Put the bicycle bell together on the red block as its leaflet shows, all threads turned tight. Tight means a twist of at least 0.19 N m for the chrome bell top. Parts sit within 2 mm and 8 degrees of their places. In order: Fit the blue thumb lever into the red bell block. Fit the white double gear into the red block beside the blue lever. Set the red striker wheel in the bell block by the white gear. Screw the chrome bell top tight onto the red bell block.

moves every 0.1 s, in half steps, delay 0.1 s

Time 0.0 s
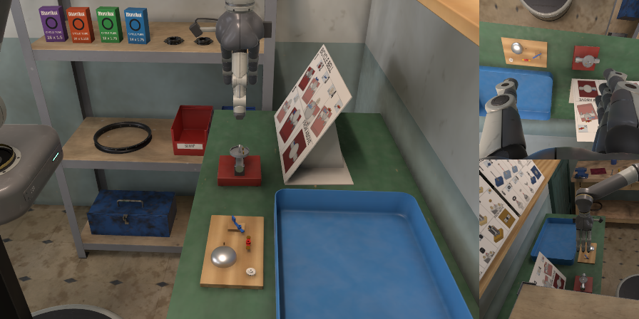C533 R501597474500600500501500600153t500408676i530590678m500590678r470590678e411506441

hold
Ri500503499r500503499
Ri500513494r500513494
Ri500520490r500520490
Ri500528483r500528483
Ri500522485r500522485
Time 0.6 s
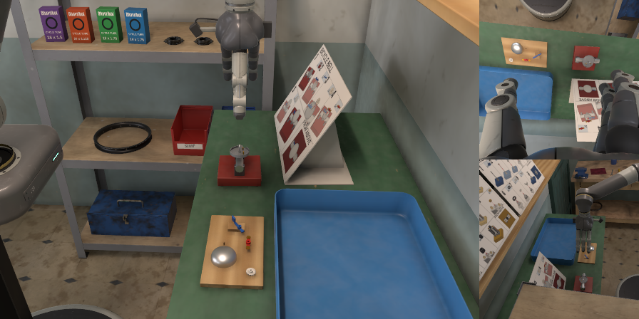C533 R501597474500600500501500600153t500408676i530606671m500590678r470606671e411506441

Ri500512491r500512491
Ri500506495r500506495
Ri500503497r500503497
Rt500501500m500499500
R500502493500498500500t500509500m500491500
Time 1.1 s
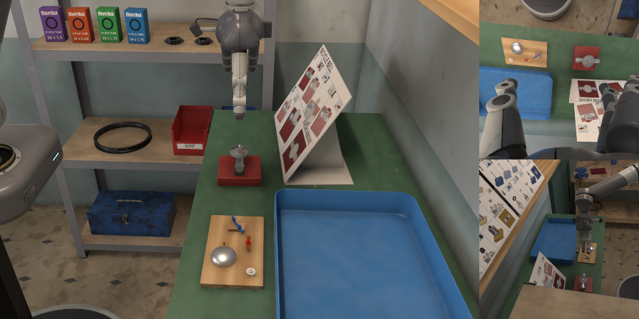C533 R501597474500600500501500600153t500407676i530623658m500590678r470623658e411506441

R500504481500492500500t500512500m500488500
R498508471500488500500t500511499m500489499
R498512466500484500500t500509499m500490499
R499518465500478500500t500507500m500489500
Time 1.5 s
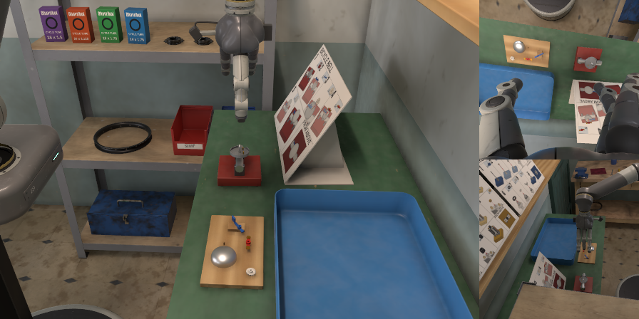C533 R501598470500600500495500600136t500418676i530621660m500578678r470621660e410505440

R500522467500476500500t500507500m500488500
R499524468500476500500t500507500m500488500
R499526468500474500500t500507500m500488500
R501528471500474500500t500508500m500488500
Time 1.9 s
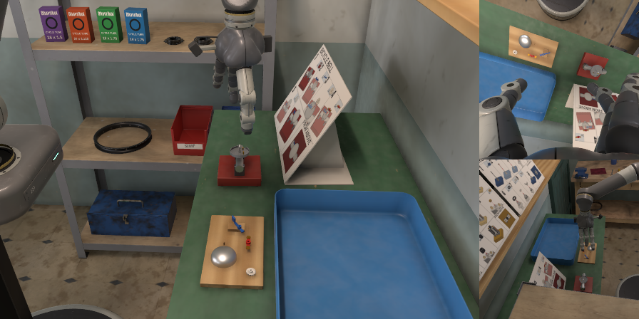C533 R501603462500600500477500597114t500427676i530621660m500564678r470621660e410505437

R499528472500476500500t500508499m500488500
R498530475500476500500t500509500m500488498
R498532475500474500500t500509499m500488492
R498534475499474498500t500510500m500488487
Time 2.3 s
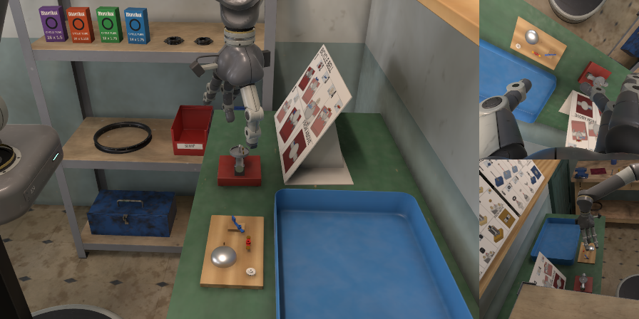C533 R501609456500600500458499591091t500435676i530621660m500550678r470621660e411506435

R499532477499476498500t500510500m500488485
R499532479500476500500t500510500m500489490
R501534478500476500500t500510497m500489495
R500536481500474500500t500512490m500491498
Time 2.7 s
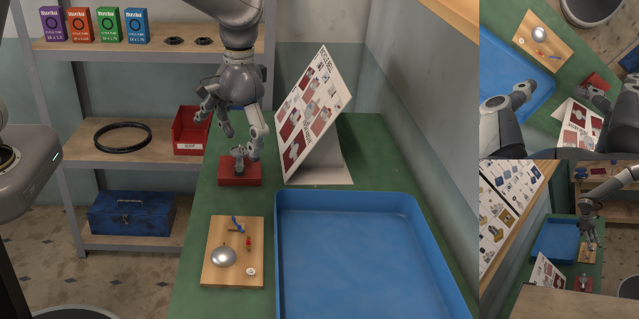C533 R501617451500600500441500581064t500446676i530621660m500533662r470621660e413507433

R498536482500474500500t500512486m500487499
R499536484500476500500t500512485m500489500
R500538486500476500500t500511490m500495500
R499538487500476500500t500508495m500497500
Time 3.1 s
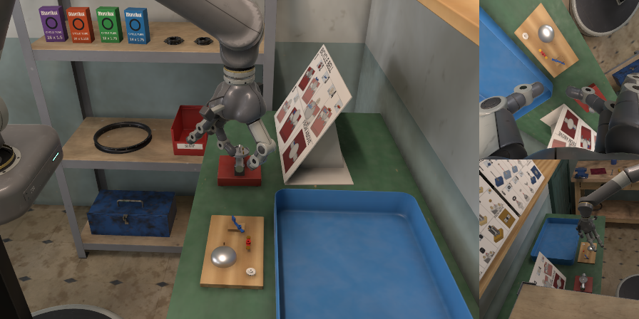C533 R501625447500600500426500568035t500462663i530621660m500520660r470621660e416508430

R500538488499476498500t500506499
R499538491501476497500t500505501
R500540493502478499500t500506501m500499500
R501536494500482500500t500507500
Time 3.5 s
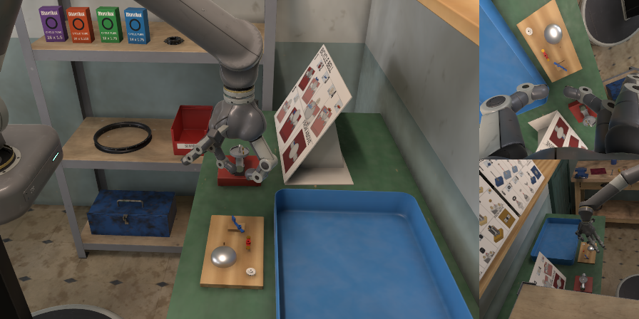C533 R501634444500600500415500552024t500470658i530621660m500517660r470621660e420510428

R500530496500486500500t500506500
R499520498t500506500
R500512500500498500500t500505500
R500506500t500501499m500498499
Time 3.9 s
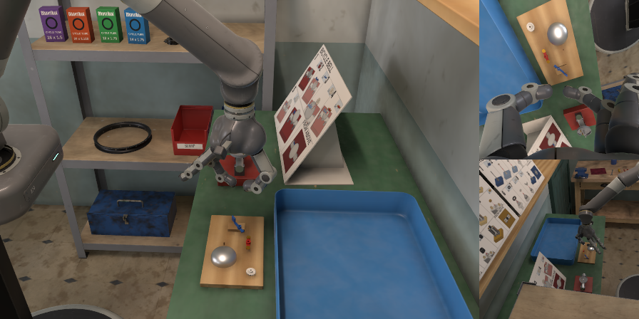C533 R501641443500600500410500543016t500477658i530621660m500517660r470621660e423513426

Rt500502498i500501499m500494497r500501499
Rt500501499i500503497m500498499r500503497
Rt500503499i500501499m500496499r500501499
Rt500501501i500505496m500503502r500505496
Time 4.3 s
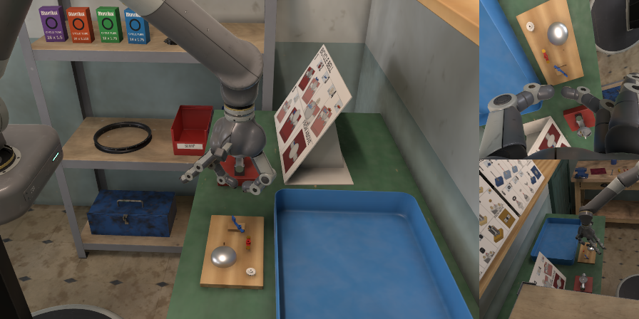C533 R501641443500600500410500543010t500480657i530620661m500513658r470620661e424513426

R498508501
R498518501
R501530502
R503538501m500501500
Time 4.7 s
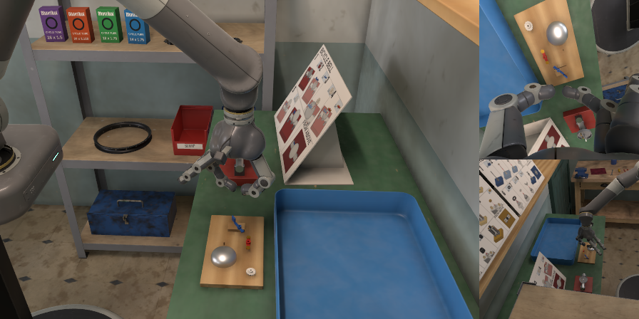C533 R501644444500600500410500543012t500481658i530624657m500516660r470624657e425514426

R500542500
R500542500
R500542500
R500542500
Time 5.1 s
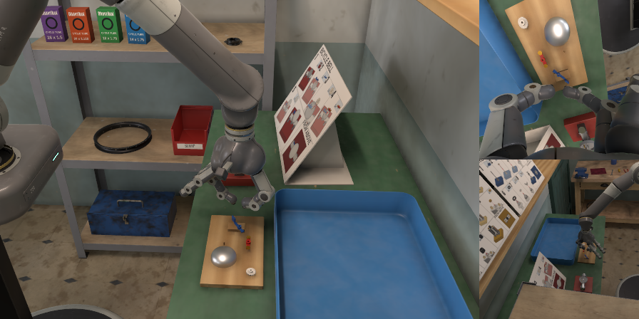C533 R501654444499600500410499543012t500481658i530625657m500516660r470625657e430517426

R500538500
R500530500
R500520500
R500512500
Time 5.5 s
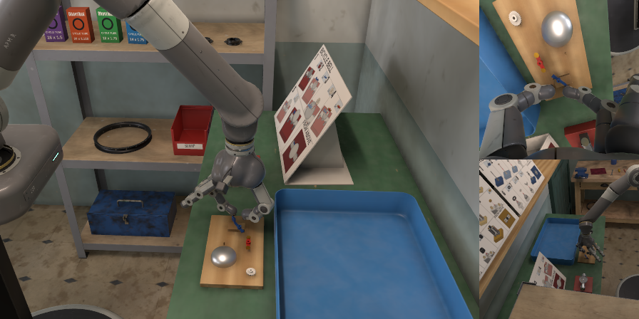C533 R501662444499600500410499543012t500481658i530625657m500516660r470625657e434521426

hold
hold
R500502500
R500508500
R500516500
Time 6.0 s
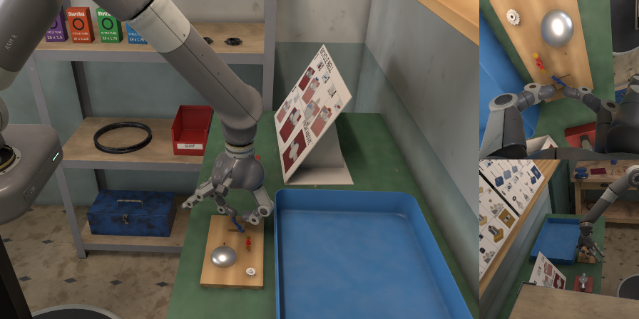C533 R501663444500600500410500543012t500481658i530625657m500516660r470625657e435522426

R500520500
R500518500
R500516500
R498514501
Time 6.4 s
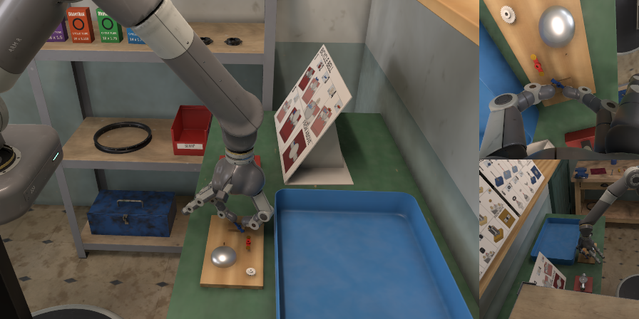C533 R501667444500600500410500543012t500481658i530625657m500516660r470625657e437524426

R500510500
R500506500
hold
hold
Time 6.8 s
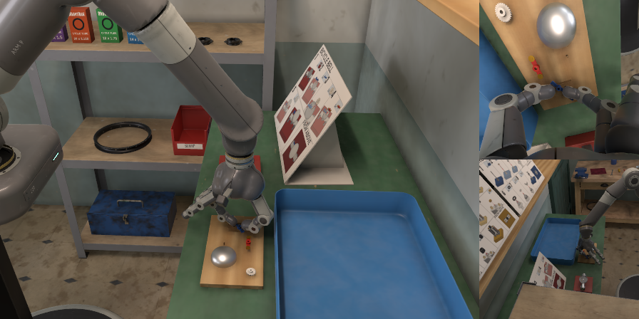C533 R501669444500600500410500543012t500481658i530625657m500516660r470625657e439525426

Rt500505500m500496500
R500500500m500495500
Rt500505500m500495500
Rt500504500m500495500
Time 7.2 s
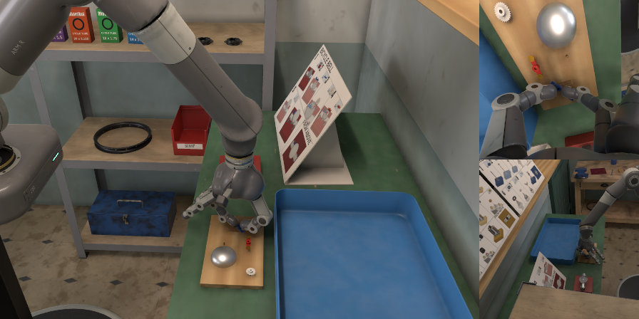C533 R501669444500600500410500543005t500484658i530625657m500513660r470625657e439525426

Rt500504500m500495500
Rt500500499i500499501m500498499r500499501
Rt500501498i500496504m500496497r500496504
Ri500493506r500493506
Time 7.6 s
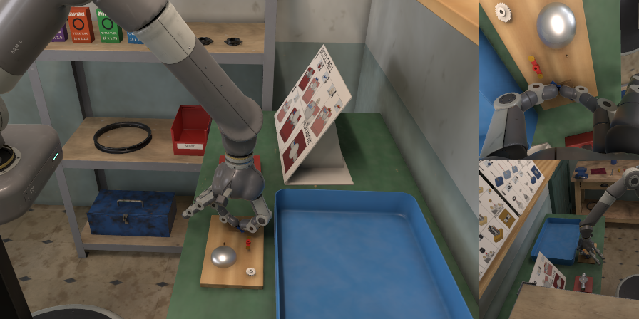C533 R501669444500600500410500543002t500485659i530625657m500511661r470625657e439525426

Rt500503498i500492506m500495498r500492506
R500498500i500494504m500496498r500494504
R500494500
R500488500i500502499r500502499
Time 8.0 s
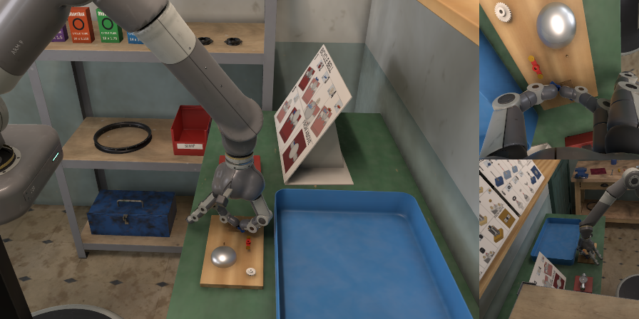C533 R501669444500600500410500543002t500485658i530611668m500510660r470611668e439525426

R500484500
R500480500
R500478500
R500476500
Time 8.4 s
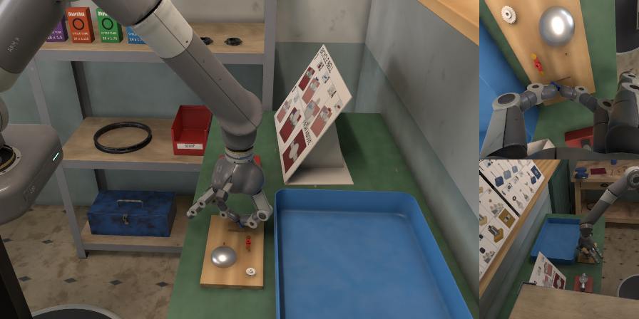C533 R501665444500600500410500543002t500485658i530614666m500510660r470614666e437523426

R499476498i500499500r500499500
R499480498
R500486500i500498501r500498501
R501492502i500494504r500494504
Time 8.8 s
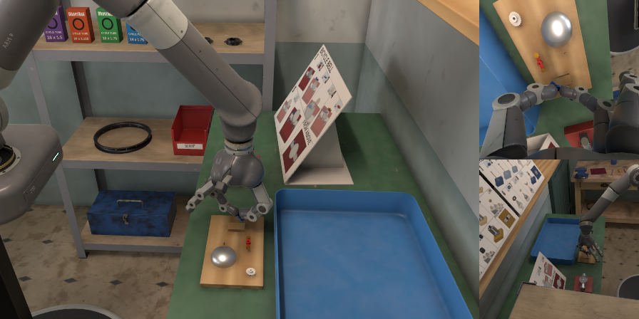C533 R501660444500600500410500543002t500485658i530613666m500510660r470613666e434521426

hold
R500500500
hold
R500498500
R500484504500504500500
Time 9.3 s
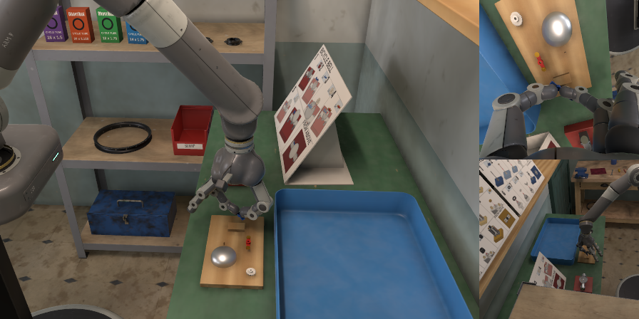C533 R501660444500600500410500543002t500485658i530607670m500510660r470607670e433521426

R500466512500508500500
R500454531500512500500
R503448550500514500500
R504454571500516500500
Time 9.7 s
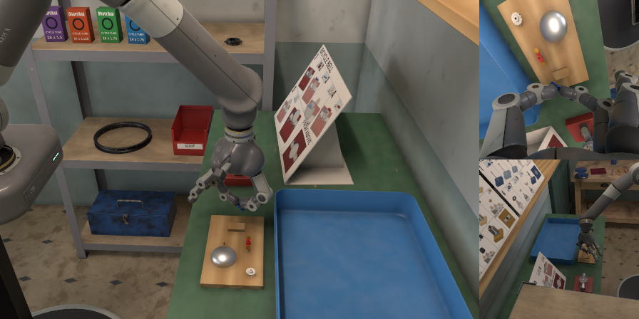C533 R501653447500600500412500548002t500485658i530607670m500510660r470607670e430518427

R504462585500518500500e490492549
R504472589498520501500
R506478591498520501500
R506486591500520500500
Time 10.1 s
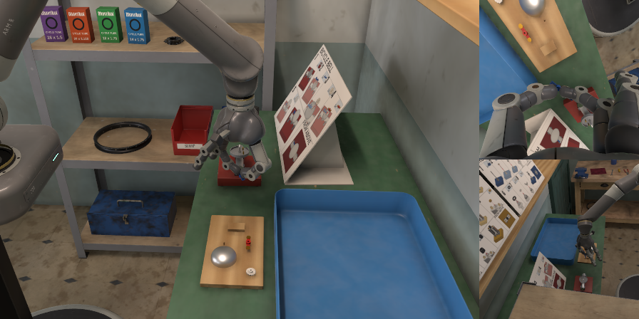C533 R502644465500600500420500560002t500485658i530607670m500510660r470607670e428516437

R505490594502520499500
R503494595500518500500
R505496594500518500500
R507500593502518499500
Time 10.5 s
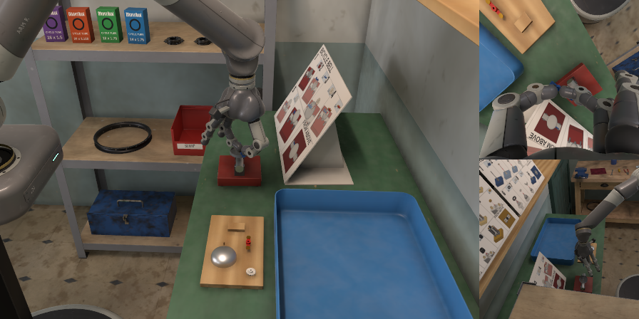C533 R503642486500600500430500571002t500485658i530607670m500510660r470607670e430518447

R504504589502516499500
R502512579500512500500
R502516563500508500500
R502520537
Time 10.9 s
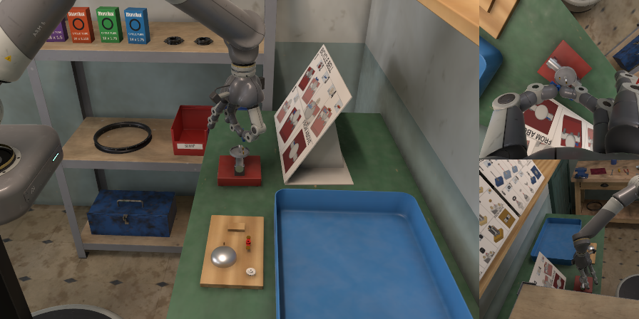C533 R503643506500600499439500580002t500485658i530607670m500510660r470607670e433524457

R501520513
R501514502
R500510500
hold
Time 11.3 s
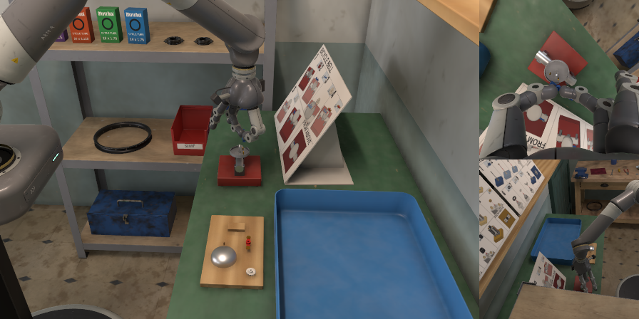C533 R504647511500600499441500580002t500485658i530607670m500510660r470607670e436527461

hold
R500500500
hold
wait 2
R498506497
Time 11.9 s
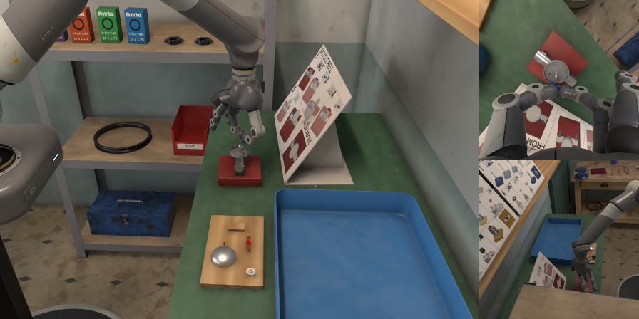C533 R504648511500600500441500580002t500485658i530607670m500510660r470607670e436527461

R495514496
R496518498
R499516498
R499512498500498500500
